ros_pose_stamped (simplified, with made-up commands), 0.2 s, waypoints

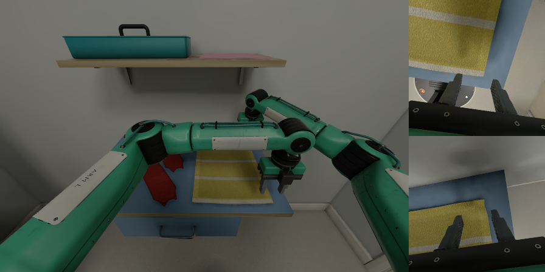R 788 -221 882, 28 0 -96, -1 -100 0, 49. L 437 -221 883, -1 0 -100, -1 -100 0, 50. Base. Head 0 33. Camera 143 -2 1284, 84 0 -55, 0 -100 0
right_pose: {position: {x: 0.7879, y: -0.2214, z: 0.8818}, orientation: {x: -0.990, y: 0.006, z: -0.143, w: 0.001}}
right_gripper: {position: 0.0486}
left_pose: {position: {x: 0.4371, y: -0.2207, z: 0.8827}, orientation: {x: -1.000, y: 0.004, z: 0.003, w: 0.001}}
left_gripper: {position: 0.0503}
base: {forward: 0.0000, left: 0.0000, turn_left: 0.000}
head: {pan: -0.001, tilt: 0.579}

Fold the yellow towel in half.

right_pose: {position: {x: 0.8014, y: -0.2204, z: 0.8331}, orientation: {x: -0.990, y: -0.001, z: -0.142, w: 0.000}}
left_pose: {position: {x: 0.4376, y: -0.2198, z: 0.8313}, orientation: {x: -1.000, y: 0.001, z: 0.002, w: -0.001}}
base: {forward: -0.0001, left: 0.0003, turn_left: 0.000}
head: {pan: -0.010, tilt: 0.593}
